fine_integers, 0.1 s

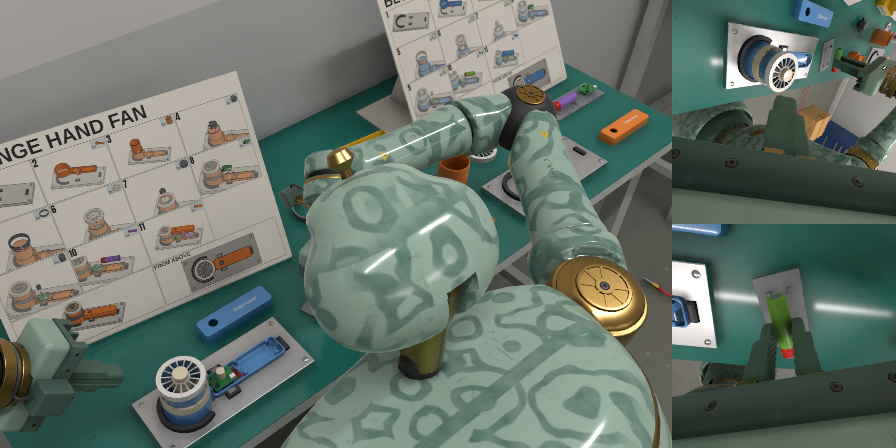R 447 -139 51, 0 0 -100, 34 -94 0, 17. L 441 193 157, 1 -71 -70, 0 -70 71, 0. Base. Camera -75 292 848, 55 -46 -70, -63 -77 0
44746,-13882,5060,-30917,-5483,33,1694,44102,19334,15677,23494,42,126,0,0,0,0

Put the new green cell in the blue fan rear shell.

44816,-13868,7006,-30915,-5487,37,0,44106,19344,15666,23496,44,127,33,24,-20,1
